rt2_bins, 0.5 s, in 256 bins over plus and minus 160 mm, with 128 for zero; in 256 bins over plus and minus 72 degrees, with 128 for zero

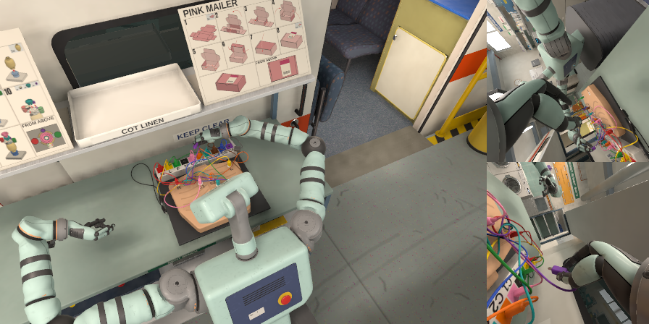R 673 -35 158, 45 58 -68, -7 79 61, 0, tips 14 31 104, 14 50 105, 6 38 53. L 433 359 198, 50 -70 -51, 82 58 0, 16, tips 13 -19 104, 13 -60 106, 5 -36 62. Base. Camera -221 177 1096, 58 -27 -76, -44 -90 -2

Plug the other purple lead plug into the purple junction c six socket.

0 139 40 114 84 101 144 255 128 128 128 128 128 128 128 128 128 128 128 128 128 128 128 204 128 128 128 128 128 128 128 128 128 128 128 128
